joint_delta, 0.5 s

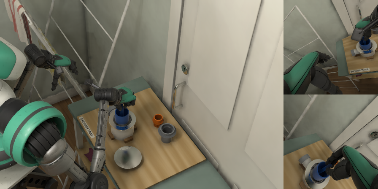R joints 13 24 -23 119 10 -81 31, 474 -141 183, 9 4 -100, 100 2 9, 4, tips 15 35 125, 24 54 126, 6 54 124, -10 41 61, -21 40 55. L joints 9 -10 -31 137 -24 -114 13, 360 57 291, 0 0 -100, -100 0 0, 96, tips 15 12 123, 21 -106 124, 4 -106 125, -13 -107 122, -28 -104 102. Torso joints 374. Base. Camera -467 -970 1621, 53 41 -74, 64 -77 3

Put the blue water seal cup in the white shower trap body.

R442500486439462618513496t502505499i499495498m500500500r500500500l500500500 L500500499501499500500500 B500500500
